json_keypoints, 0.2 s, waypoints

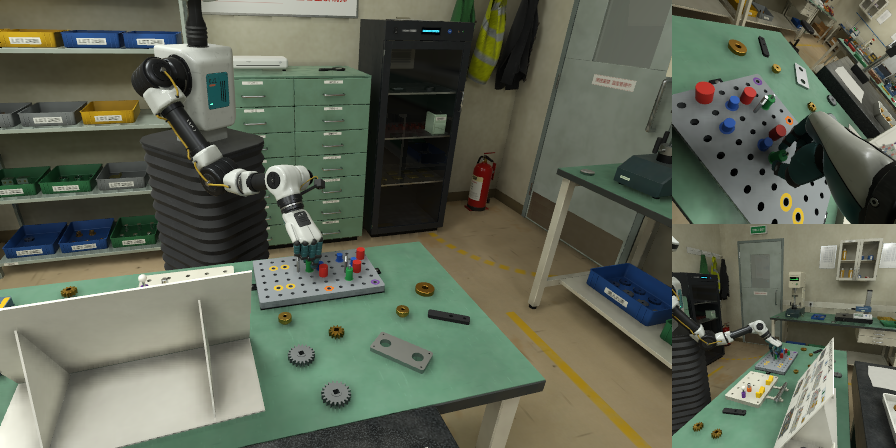R 606 -198 49, 0 0 -100, 94 -33 0, 8, tips 15 30 124, 16 61 126, 7 45 63, -10 43 57, -21 41 52. Base. Camera 1183 -925 624, -51 74 -45, 82 58 3
{"arm": {"points": [606.4, -198.2, 169.4, 592.7, -193.1, 49.5, 619.3, -202.6, 49.4], "thumb": [15.4, 30.0, 124.2], "index": [15.8, 61.2, 125.8], "middle": [6.8, 45.2, 63.3], "ring": [-9.8, 43.1, 56.9], "little": [-21.4, 41.1, 51.7]}, "base": [0.0, 0.0, 0.000]}

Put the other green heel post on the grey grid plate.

{"arm": {"points": [606.6, -198.5, 181.5, 587.1, -191.2, 61.6, 625.6, -204.9, 61.5], "thumb": [15.4, 20.0, 124.2], "index": [15.8, 73.2, 125.8], "middle": [6.8, 45.2, 65.3], "ring": [-9.9, 42.1, 58.9], "little": [-21.4, 40.1, 53.7]}, "base": [-0.1, 0.0, 0.000]}
